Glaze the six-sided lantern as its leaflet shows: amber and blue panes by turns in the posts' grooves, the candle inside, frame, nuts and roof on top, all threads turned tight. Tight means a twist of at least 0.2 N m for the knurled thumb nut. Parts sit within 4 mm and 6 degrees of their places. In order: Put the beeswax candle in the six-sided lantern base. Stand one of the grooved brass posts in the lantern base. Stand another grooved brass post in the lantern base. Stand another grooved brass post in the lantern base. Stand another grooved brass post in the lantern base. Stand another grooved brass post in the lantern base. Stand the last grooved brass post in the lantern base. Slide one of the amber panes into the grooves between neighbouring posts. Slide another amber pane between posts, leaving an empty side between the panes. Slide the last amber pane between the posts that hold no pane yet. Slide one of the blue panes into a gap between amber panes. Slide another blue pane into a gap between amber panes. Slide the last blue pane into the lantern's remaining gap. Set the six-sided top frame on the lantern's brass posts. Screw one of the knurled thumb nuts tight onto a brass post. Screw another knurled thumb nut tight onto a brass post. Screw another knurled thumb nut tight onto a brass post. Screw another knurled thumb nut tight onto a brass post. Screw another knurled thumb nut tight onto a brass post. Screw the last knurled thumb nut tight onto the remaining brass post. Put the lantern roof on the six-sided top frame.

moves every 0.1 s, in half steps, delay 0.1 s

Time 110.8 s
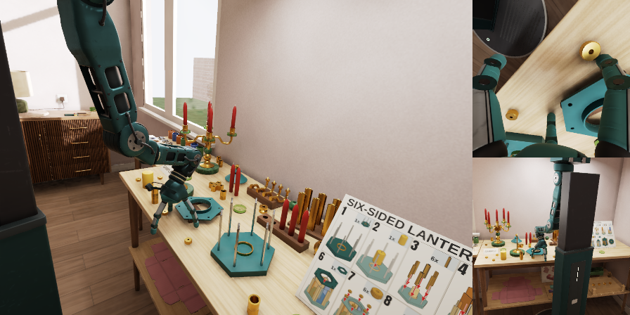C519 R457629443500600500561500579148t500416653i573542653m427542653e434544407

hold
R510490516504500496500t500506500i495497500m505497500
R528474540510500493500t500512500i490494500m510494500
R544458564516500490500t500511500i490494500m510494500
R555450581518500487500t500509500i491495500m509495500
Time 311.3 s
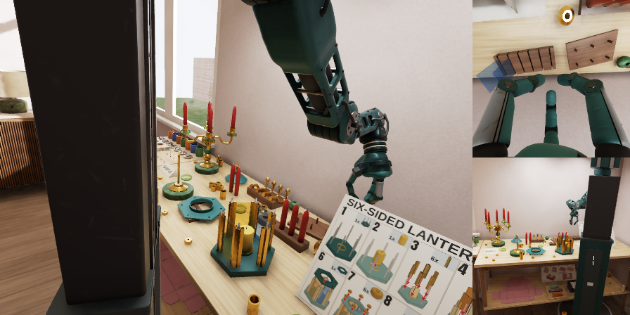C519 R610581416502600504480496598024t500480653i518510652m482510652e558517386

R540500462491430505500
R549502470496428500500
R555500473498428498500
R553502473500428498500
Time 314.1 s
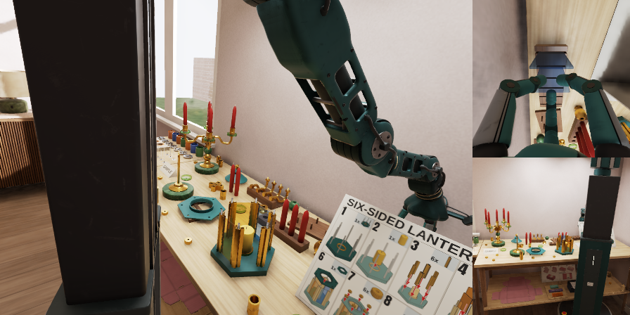C519 R639600397500600500403500477017t500484653i515509652m485509652e566522366

Rt500505500i496497500m504498500
Rt500505500i496497500m504498500
Rt500505500i495497500m504498500
Rt500505500i495497500m504498500
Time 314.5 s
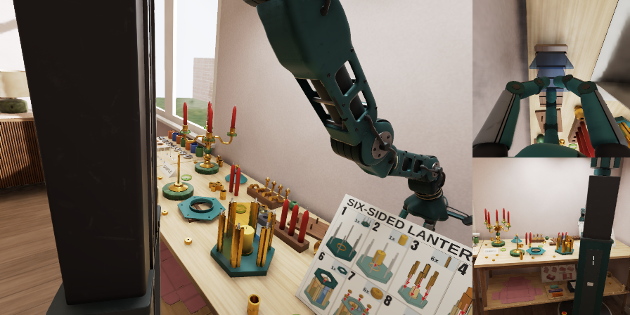C519 R639600397500600500403500477007t500490653i510506653m489506653e566522366

Rt500501500i495497500m501500500
Ri495497499
Rt500509495i490494493m511493493
Rt500517490i481489485m521488486
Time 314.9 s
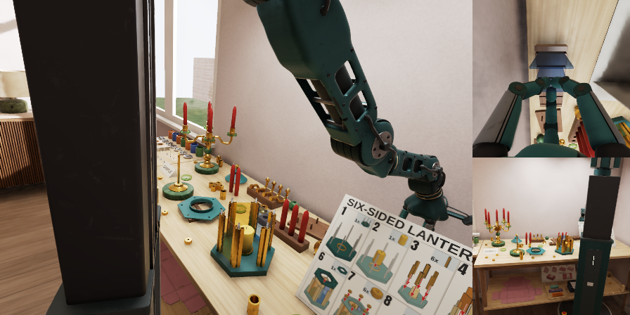C519 R639600397500600500403500477002t500491653i506504653m489506653e565522366

R500498500t500522486i475486479m528484479
R500490500m526485480
R500482500
R500476500
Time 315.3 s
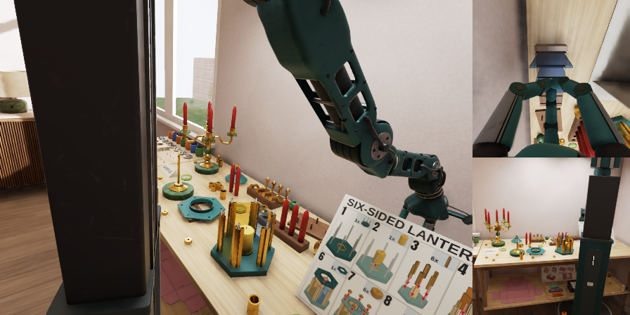C519 R639599397500600500403500477000t500494651i506503651m491505652e565523366

R500476500
R500478500
R500476500
R500468500
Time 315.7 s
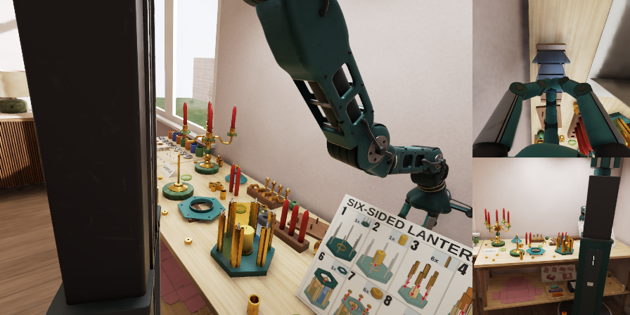C519 R639594397500600500403500477000t500494651i506503651m491505652e563524365

R500458500
R500452500
R500454498
R500472498
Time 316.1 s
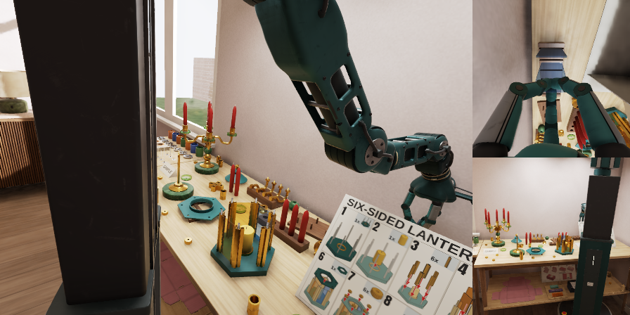C519 R639584397500600500403500477000t500494651i505503651m491505652e562525365

R500490500
hold
hold
hold
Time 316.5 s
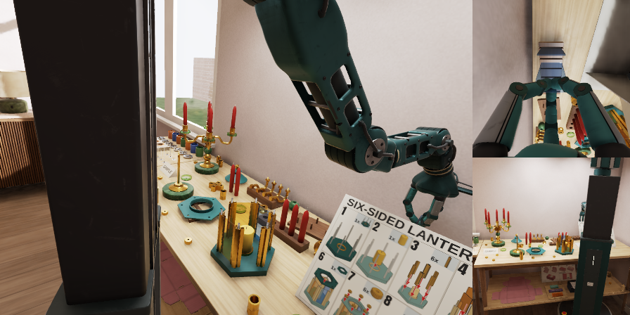C519 R639583397500600500403500477000t500494651i505503651m491505652e563525365

hold
B496500500
B484500500
B472500500
B468500500
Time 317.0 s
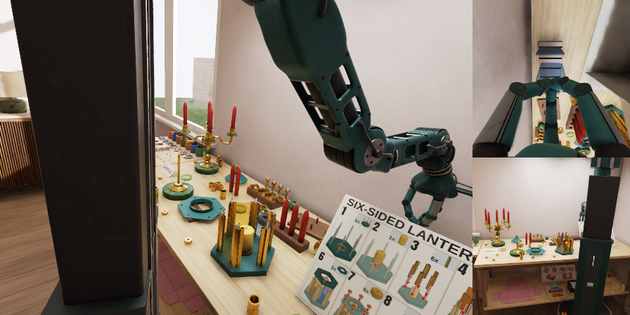C519 R636584397499600500403499477000t500494651i505503651m491505652e557525364

B477500500
hold
hold
hold
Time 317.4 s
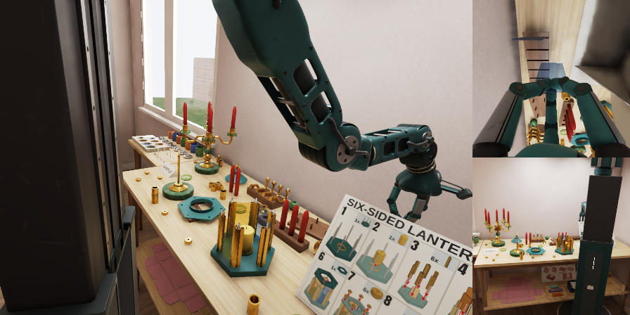C519 R625581394501600500403501477000t500494651i505503651m491505652e551525362

hold
hold
hold
hold
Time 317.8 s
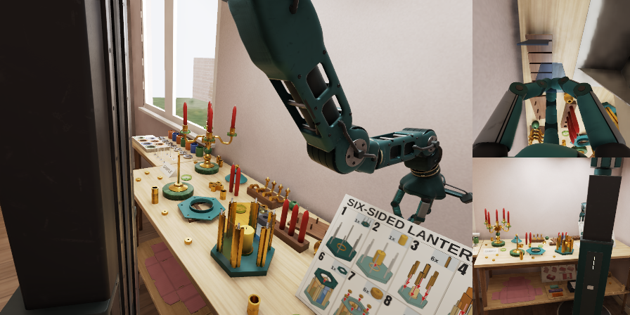C519 R628583395499600500403499477000t500494651i505503651m491505652e551525362

hold
hold
hold
R500468500500498500500
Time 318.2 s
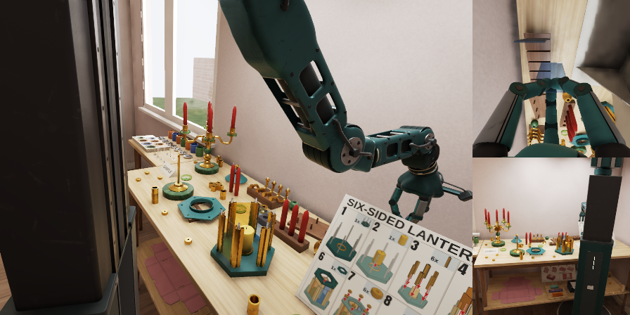C519 R628583395500600500403500477000t500494651i505503651m491505652e551525362

R492430501500494500500
R477404510502494500500
R462398522504494502500
R436412536502492502500
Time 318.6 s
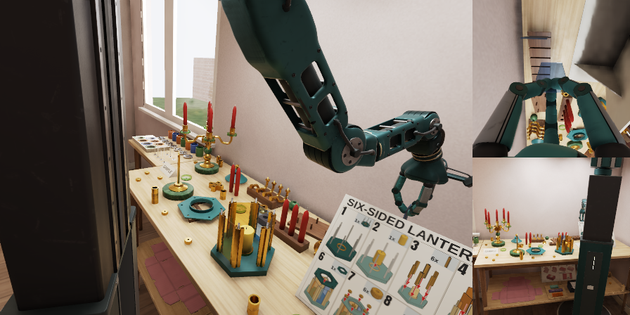C519 R625568396500600501403500474000t500494651i505503651m491505652e550526363

R413436544500488502500
R393466548498486502500
R383484549498486502500
R377496543498488502500
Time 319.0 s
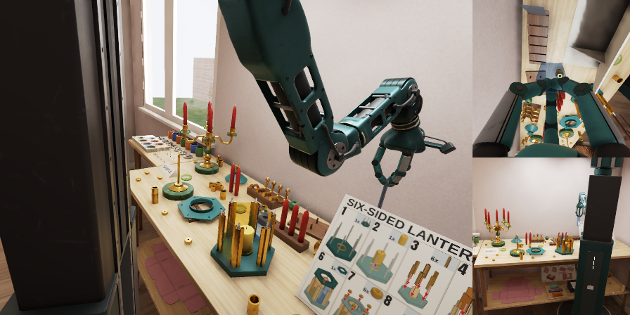C519 R606556405500600501406500466000t500494651i505503651m491505652e540531367

R376500536500488504500
R377502530500488504500
R377500526500488502500
R375500522500490502500
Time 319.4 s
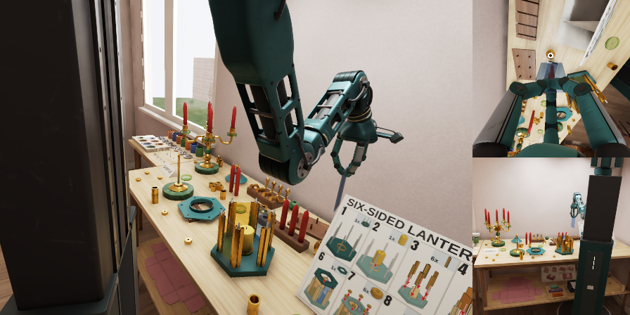C519 R580556413499600501410500457000t500494651i505503651m491505652e525538366

R372502518500490504500
R372502512500490504500
R373500508500488502500
R373500504500488502500
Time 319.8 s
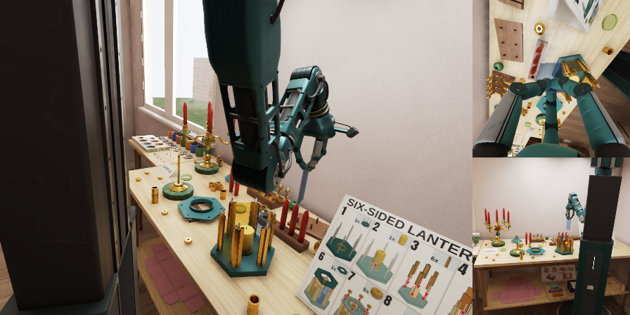C519 R553556416499600501413499451000t500494651i505503651m491505652e513542363

R373502502500490502500
R374504498500490502500
R372504496500490504500
R374508494500490504500
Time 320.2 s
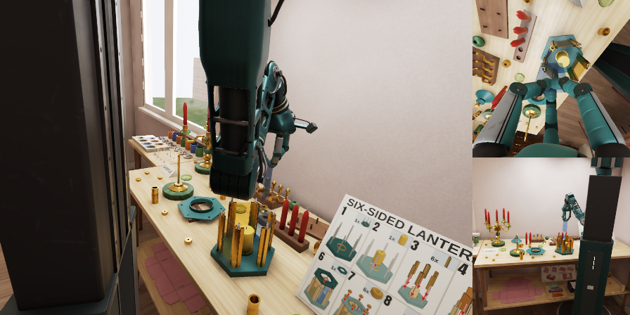C519 R526556416499600501417499444000t500494651i505503651m491505652e502544359

R384516495500490502500
R420530496500492502500
R460538498
R488528499500498502500
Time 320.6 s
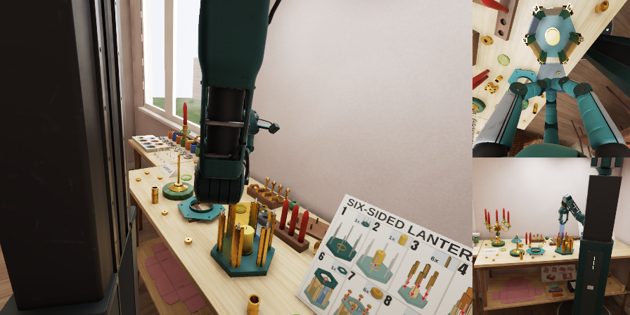C519 R506560415498600501421499439000t500494651i505503651m491505652e498546353

R498510500
hold
hold
R498506502
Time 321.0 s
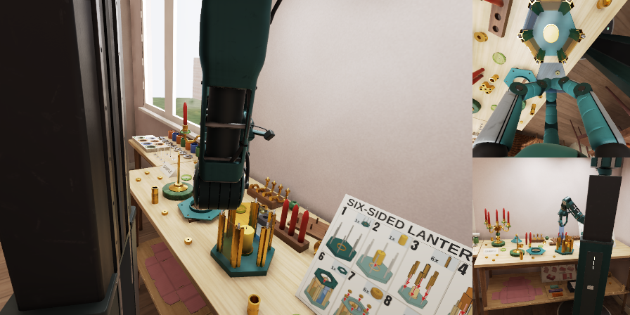C519 R505563415497600501421498438000t500494651i505503651m491505652e498546352

R496512502502500498500
R496516500
R498516498
R500516500
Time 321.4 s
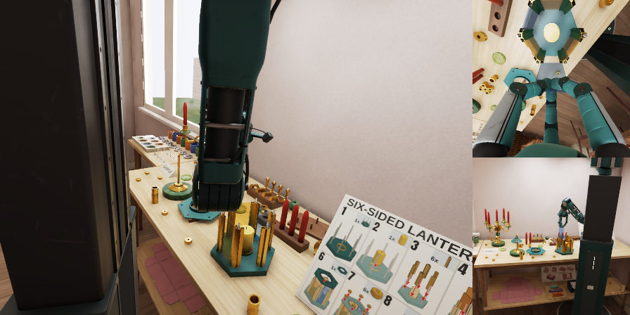C519 R504566415498600502421499438000t500494651i505503651m491505652e498546350

R500516500
R500510500
hold
hold
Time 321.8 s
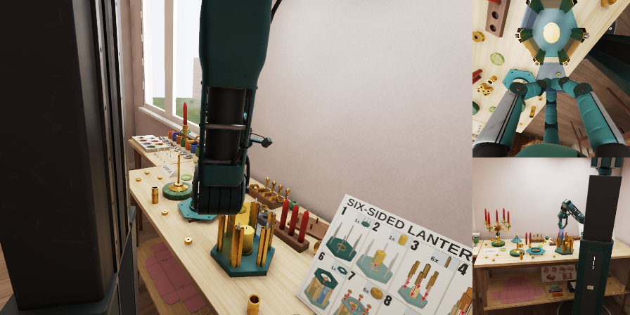C519 R504568415498600502421499438000t500494651i505503651m491505652e498546348

R500524500
R500550500
R500564500500500498500
R500568500
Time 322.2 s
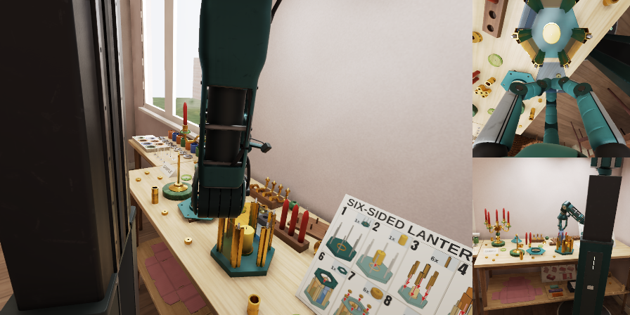C519 R504575415498600501421499438000t500494651i505503651m491505652e499547344

R500568500
R500568498
R500564500
R500558500
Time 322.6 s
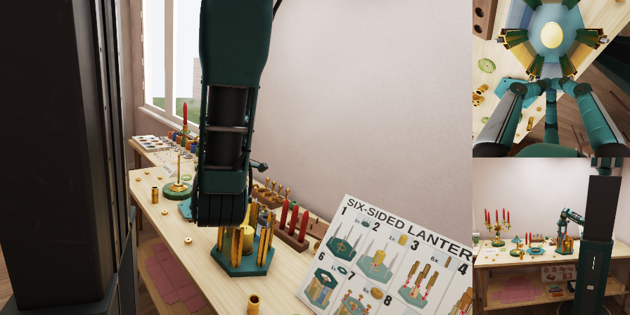C519 R504590415499600501421500438000t500494651i505503651m491505652e499547339

R500540500
R500524498
R500512500
R500504500
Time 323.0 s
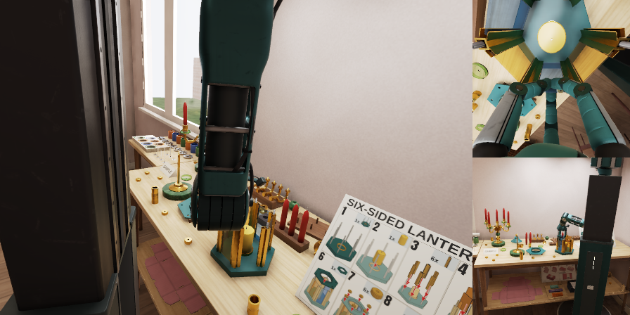C519 R504598415499600502421500438000t500494651i505503651m491505652e499547338

hold
hold
Rt500517489i479488483m523487483
Rt500505495i492495492m511494492
Rt500491500i506504499m497502499
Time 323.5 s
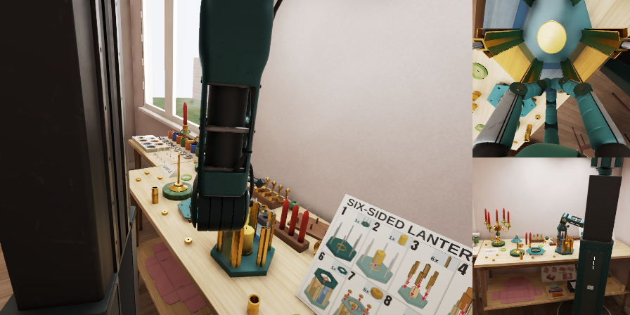C519 R504598415499600502421500438000t500493651i506503651m491505652e499547338

Rt500487502i512507502m492505501
Rt500486502i513507502m491505501
Rt500492501i510506502
Rt500498500i503502501m497501501
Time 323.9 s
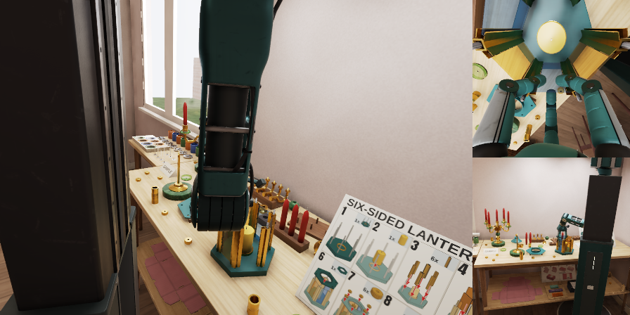C519 R504598415499600502421500438025t500479652i518510652m482510652e499547338

hold
Ri499499500m501500500
hold
hold
R500468500
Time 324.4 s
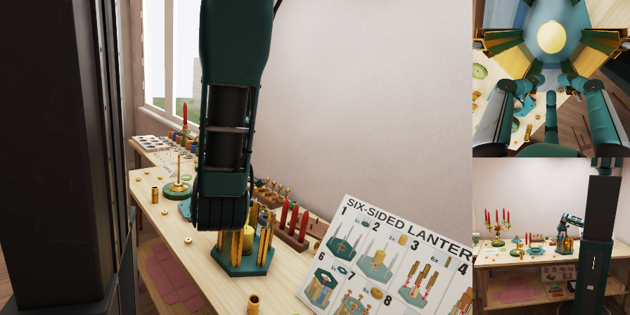C519 R504598415499600502421500438025t500479652i518510653m482510652e499547338

R500438500
R500428500
R500438500
R500462500
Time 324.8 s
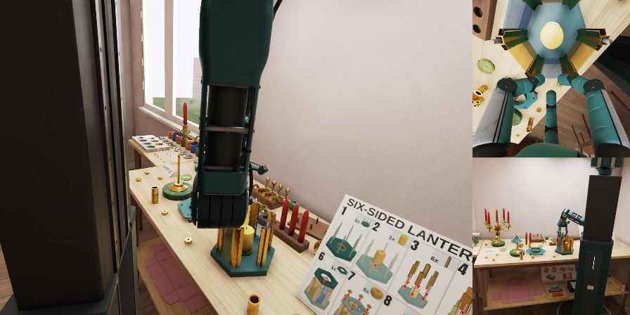C519 R504585415499600502421500438025t500479652i518510653m482510652e499547341

hold
hold
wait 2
B501500500
B509500500
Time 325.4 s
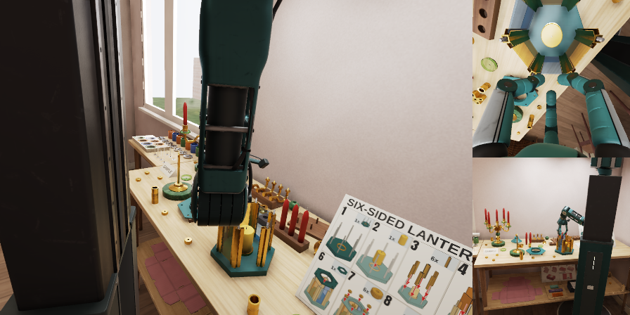C519 R504583415499600502421500438025t500479652i518510653m482510652e499547341

B522500500
B531500500
B529500500
B517500500
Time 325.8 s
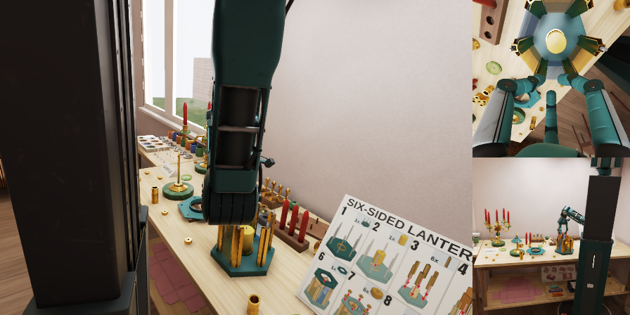C519 R513583417499600502421500438025t500479652i518510653m482510652e509547344

hold
hold
hold
hold
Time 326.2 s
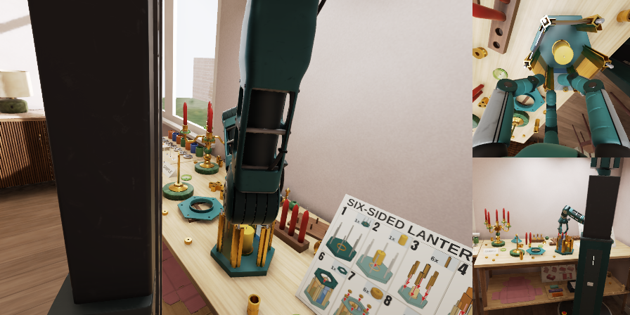C519 R516583418499600502421500438025t500479652i518510653m482510652e511547344

hold
hold
hold
hold
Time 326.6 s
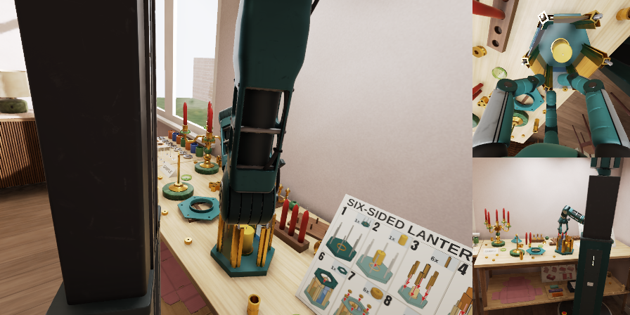C519 R517583418498600502421500438025t500479652i518510653m482510652e511547344

hold
hold
R532490503498504500500
R566482506496508498500
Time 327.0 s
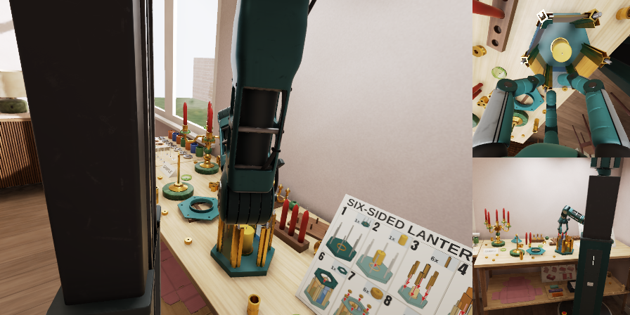C519 R516583418499600502421500438025t500479652i518510653m482510652e511547345

R594488509496512498500
R610500510496514498500
R618506509498514498500
R622506510498514496500
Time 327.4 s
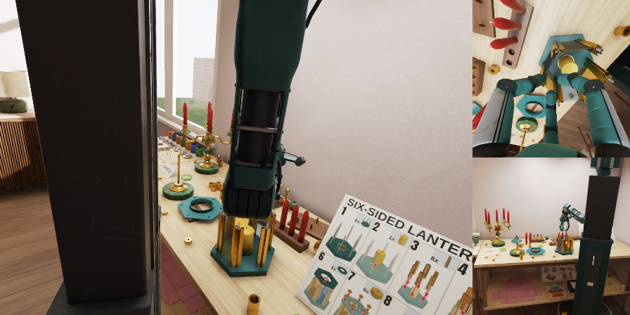C519 R537581420500600499416499446025t500479652i518510653m482510652e513546350

R624508508498512498500
R624510508498510498500
R622508506498510498500
R620506503500510498500
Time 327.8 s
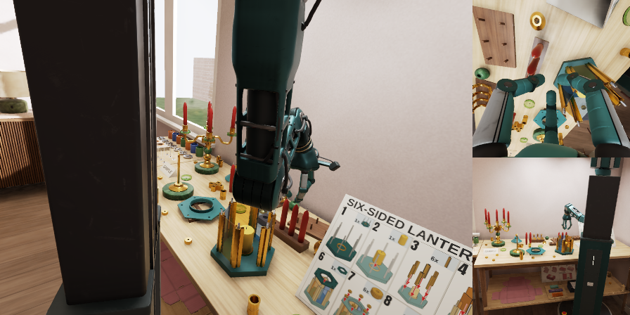C519 R563583421500600497412499453025t500479652i518510653m482510652e521544359

R621506497500508498500
R620506489500508498500
R619506477500510498500
R616508465500510498500
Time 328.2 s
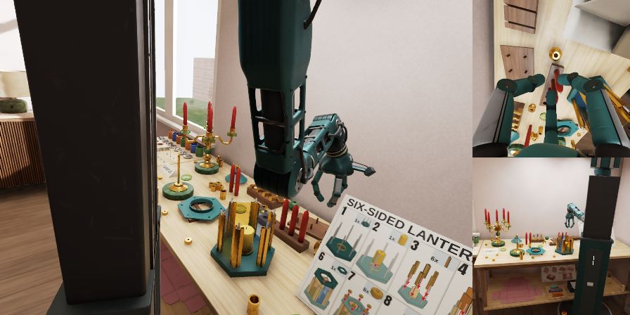C519 R589584420500600497409499459025t500479652i518510653m482510652e533540365

R611510454502510498500
R607508448502510498500
R608508444502510496500
R608506442502510496500
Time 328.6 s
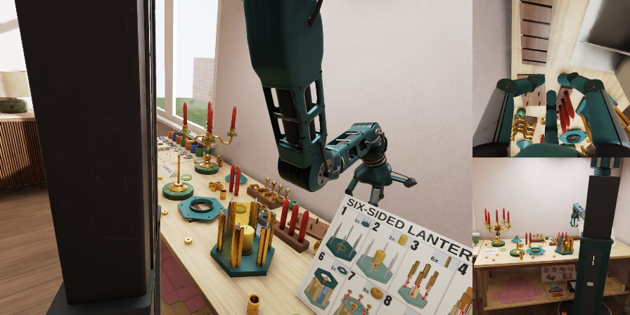C519 R613586410500600498406499466025t500479652i518510653m482510652e546536365

R604504440503510494500
R602502439501510494500
R598502441501510492500
R590500444503510490500
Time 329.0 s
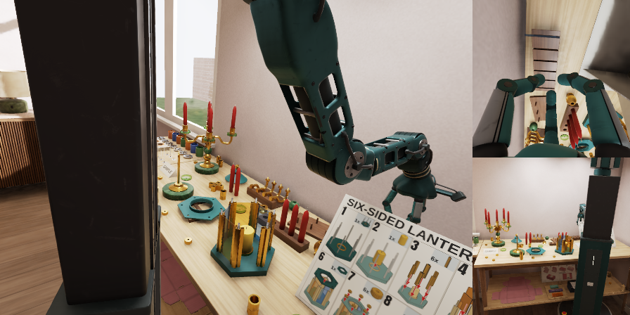C519 R635587397503600499404502473025t500479652i518510653m482510652e559528363

R558516463503506492500
R526530482
R506524497
hold
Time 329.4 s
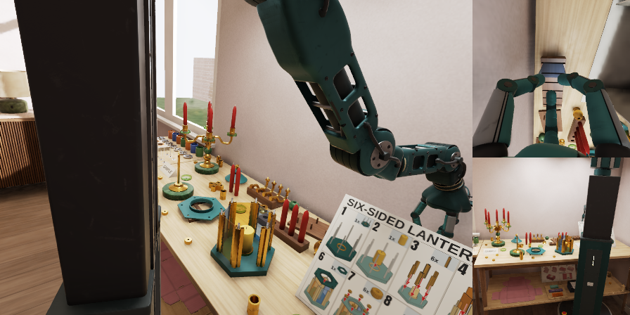C519 R646591390506600500403506477025t500479652i518510653m482510652e565525362

hold
hold
R498518500
R496536502
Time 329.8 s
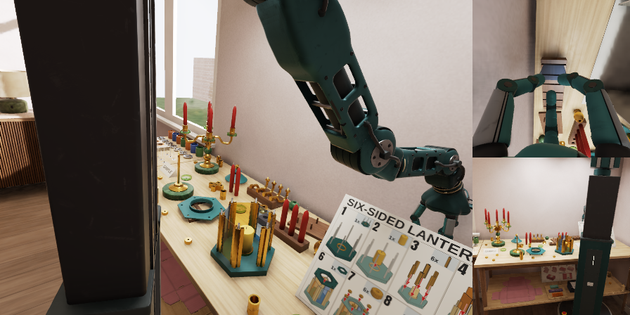C519 R646592391507600500403507477025t500479652i518510653m482510652e565525362

R498544502
R500538502
R500524500500502498500
hold
